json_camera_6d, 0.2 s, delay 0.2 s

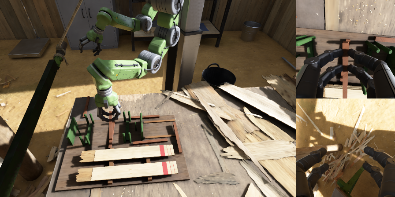R -382 -304 1148, -56 62 55, 74 9 66, 73, tips 18 -45 147, 18 44 146, -18 44 146, -18 -44 146. L -173 82 826, 0 72 69, 99 -10 11, 7, tips 18 11 146, 18 -12 146, -18 -12 146, -18 11 146. Base. Camera 1438, 0 -72 -69
{"right": {"position": [-0.382, -0.304, 1.148], "rotation": [-0.359, -0.782, 0.509, 0.745, 0.089, 0.661], "gripper": 0.073, "thumb": [0.018, -0.045, 0.147], "index": [0.018, 0.044, 0.146], "middle": [-0.018, 0.044, 0.146], "ring": [-0.018, -0.044, 0.146]}, "left": {"position": [-0.173, 0.082, 0.826], "rotation": [-0.146, -0.683, 0.716, 0.989, -0.099, 0.106], "gripper": 0.007, "thumb": [0.018, 0.011, 0.146], "index": [0.018, -0.012, 0.146], "middle": [-0.018, -0.012, 0.146], "ring": [-0.018, 0.011, 0.146]}, "base": [0.000, 0.000, 0.000]}

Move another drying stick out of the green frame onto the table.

{"right": {"position": [-0.382, -0.304, 1.148], "rotation": [-0.359, -0.782, 0.510, 0.745, 0.090, 0.661], "gripper": 0.073, "thumb": [0.018, -0.045, 0.147], "index": [0.018, 0.045, 0.147], "middle": [-0.018, 0.045, 0.147], "ring": [-0.018, -0.045, 0.147]}, "left": {"position": [-0.077, 0.051, 0.821], "rotation": [-0.133, -0.686, 0.716, 0.991, -0.099, 0.089], "gripper": 0.000, "thumb": [0.018, 0.001, 0.142], "index": [0.018, 0.001, 0.140], "middle": [-0.018, 0.002, 0.140], "ring": [-0.018, -0.003, 0.139]}, "base": [0.000, 0.000, 0.000]}
